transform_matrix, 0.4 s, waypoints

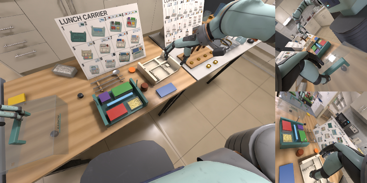R 449 -281 213, 0 0 -100, 67 74 0, 53, tips 13 6 105, 18 72 105, 4 72 105. L 363 315 164, 0 0 -100, -16 99 0, 33, tips 13 -17 105, 18 -63 105, 3 -62 105. Base. Camera 180 -23 507, 47 -19 -86, -28 -96 6
right matrix: -0.742 0.670 0.001 0.449 0.670 0.742 0.000 -0.281 -0.001 0.001 -1.000 0.213; gripper: 0.053; thumb: 0.013 0.006 0.105; index: 0.018 0.072 0.105; middle: 0.004 0.072 0.105
left matrix: -0.987 -0.158 -0.002 0.363 -0.158 0.987 -0.001 0.315 0.002 -0.001 -1.000 0.164; gripper: 0.033; thumb: 0.013 -0.017 0.105; index: 0.018 -0.063 0.105; middle: 0.003 -0.062 0.105
base: 0.000 0.000 0.000

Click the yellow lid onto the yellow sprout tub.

right matrix: -0.742 0.670 0.001 0.449 0.670 0.742 0.000 -0.280 0.000 0.001 -1.000 0.213; thumb: 0.012 0.006 0.105; index: 0.018 0.073 0.105; middle: 0.003 0.073 0.105
left matrix: -0.815 -0.579 -0.001 0.477 -0.579 0.815 -0.003 0.338 0.003 -0.002 -1.000 0.173; gripper: 0.062; thumb: 0.013 -0.002 0.105; index: 0.018 -0.077 0.105; middle: 0.003 -0.077 0.105
